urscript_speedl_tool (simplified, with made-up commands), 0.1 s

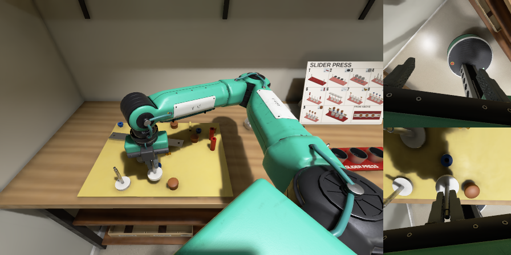R -122 426 301, -1 100 0, 98 1 19, 9. L -459 201 -61, 0 100 0, 80 0 61, 110. Base. Head -37 42. Camera 529, 0 67 75, 100 0 0

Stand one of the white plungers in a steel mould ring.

right: speedl(in_tool([0.055, 0.217, -0.069, 0.04, 0.01, 0.17]), a=5)
right: rq_move(255)
left: speedl(in_tool([0.000, 0.000, 0.000, 0.00, 0.00, 0.00]), a=5)
left: rq_move(0)
set_base([0.000, 0.000, 0.00])
set_head([0.00, 0.00])
